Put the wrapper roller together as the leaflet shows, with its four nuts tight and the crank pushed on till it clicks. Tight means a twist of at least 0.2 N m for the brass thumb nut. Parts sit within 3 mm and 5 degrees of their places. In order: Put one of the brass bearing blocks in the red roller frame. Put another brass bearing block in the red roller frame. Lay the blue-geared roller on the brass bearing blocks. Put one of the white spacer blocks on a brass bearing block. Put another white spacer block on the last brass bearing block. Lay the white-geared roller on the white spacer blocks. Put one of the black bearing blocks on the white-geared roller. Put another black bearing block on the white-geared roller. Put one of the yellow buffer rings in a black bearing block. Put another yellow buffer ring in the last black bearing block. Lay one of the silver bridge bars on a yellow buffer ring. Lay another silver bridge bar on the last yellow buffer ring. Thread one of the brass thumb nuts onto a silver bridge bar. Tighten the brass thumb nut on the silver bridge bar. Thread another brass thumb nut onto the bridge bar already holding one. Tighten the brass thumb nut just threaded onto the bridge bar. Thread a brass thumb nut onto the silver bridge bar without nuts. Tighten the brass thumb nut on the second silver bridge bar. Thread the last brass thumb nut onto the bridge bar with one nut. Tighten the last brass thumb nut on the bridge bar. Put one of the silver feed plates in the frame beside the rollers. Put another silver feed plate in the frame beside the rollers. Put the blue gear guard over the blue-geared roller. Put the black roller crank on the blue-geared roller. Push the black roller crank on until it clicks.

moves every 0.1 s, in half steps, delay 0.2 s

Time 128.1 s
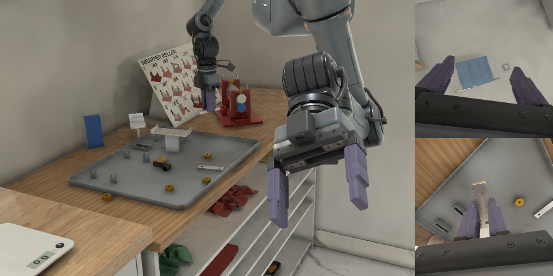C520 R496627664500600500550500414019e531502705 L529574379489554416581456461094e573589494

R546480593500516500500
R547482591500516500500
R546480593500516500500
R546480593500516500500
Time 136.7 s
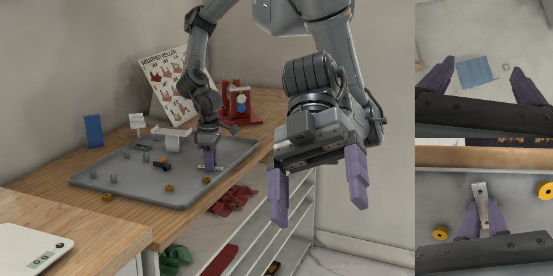C520 R494659605500600500472500404019e489555674 L529574379489554416581456461094e574588494

R503446515500498500500
R505452536500496500500
R508464559500494498500
R512468582500492498500
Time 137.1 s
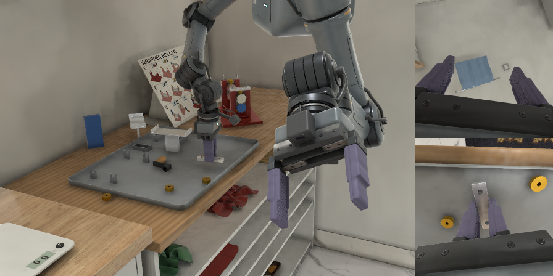C520 R494648609500600499473499404019e490549679 L528574379489554416581456461094e573588494

R513468597500492500500
R516470603500492500500
R516470603500492500500
R514470603500492500500
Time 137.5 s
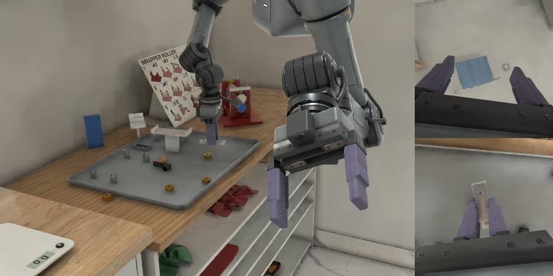C520 R497642626500600500478500402019e504533695 L528574379489554416581456461094e573588494

R513470605500490500500
R513470605500490500500
R516468603500492502500
R516468603500492502500
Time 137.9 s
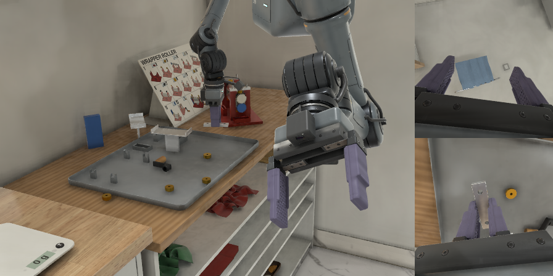C520 R500635650501600500485500401019e523514705 L528574379489554416581456461094e573588494

R513470605500492500500e573432501
R514470603500492500500
R514470603500492500500
R515470605500490500500
